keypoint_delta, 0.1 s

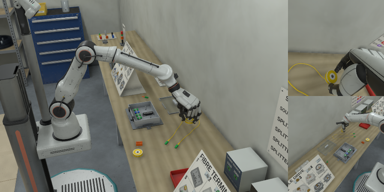R 217 861 1280, 1 100 -1, 88 -1 -47, 25, tips 21 35 176, 22 98 178, 9 64 89, -14 61 79, -31 59 72. Base. Camera 952, -2 48 88, 100 4 0

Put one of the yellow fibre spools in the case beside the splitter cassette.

R463501537510499494483501509t501509498i501491498m500499501r500500500l501500501 B500500500
